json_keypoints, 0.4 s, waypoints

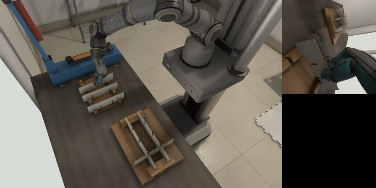R 526 -104 865, 47 0 -88, 1 100 0, 0, tips 12 30 105, 17 42 105, 4 44 105. Base. Camera 649 436 1503, -33 -49 -80, -86 51 5
{"arm": {"points": [468.6, -103.2, 970.6, 525.4, -113.7, 864.9, 525.6, -93.3, 864.9], "thumb": [11.8, 30.4, 105.0], "index": [17.3, 42.2, 105.4], "middle": [3.8, 44.5, 105.0]}, "base": [0.0, 0.0, 0.000]}

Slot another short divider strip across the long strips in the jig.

{"arm": {"points": [468.3, -103.4, 1015.8, 525.1, -113.6, 910.1, 525.3, -93.5, 910.1], "thumb": [12.4, 34.0, 104.0], "index": [17.3, 43.9, 105.3], "middle": [3.8, 44.2, 104.8]}, "base": [0.1, 0.0, 0.000]}
